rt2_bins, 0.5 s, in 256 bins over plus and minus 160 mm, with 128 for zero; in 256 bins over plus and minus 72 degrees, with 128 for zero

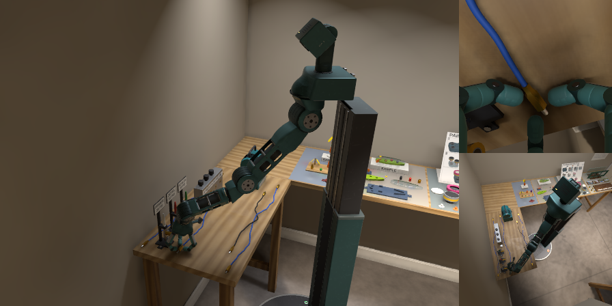R 585 50 848, 14 7 -99, -12 99 5, 30, tips 0 -23 137, 20 12 136, -20 12 137. Base. Camera 418 1358 1930, -3 -90 -43, -100 3 1

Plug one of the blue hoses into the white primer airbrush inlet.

0 128 128 123 128 128 128 202 128 128 128 128 128 128 128 128 128 128 128 128
